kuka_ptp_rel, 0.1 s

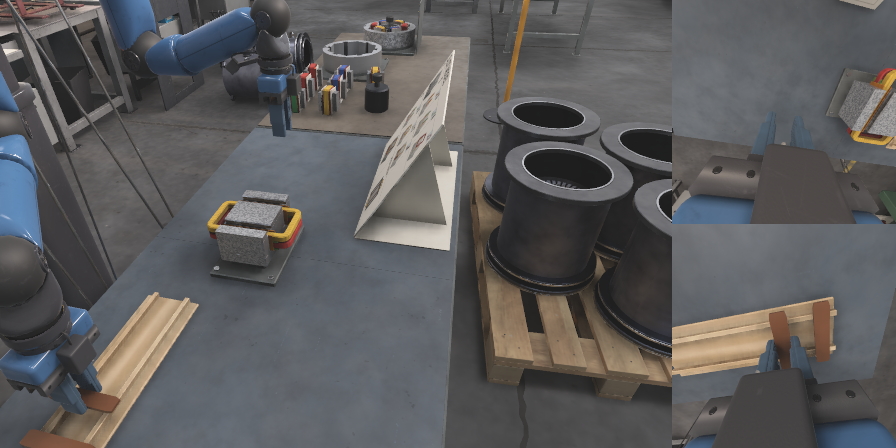R joints 52 -13 103 0 -91 -44, 248 -434 47, 0 0 -100, -14 -99 0, 20. L joints -11 -1 113 0 -113 4, 413 148 167, 0 0 -100, -13 -99 0, 25. Torso joints 800. Base. Camera 640 -744 583, -10 79 -60, 99 11 -3

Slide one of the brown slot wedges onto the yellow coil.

R: PTP_REL {A1 -3.66, A2 -0.13, A3 1.85, A4 0.00, A5 -1.72, A6 3.66}
R: GRIP(0.3)
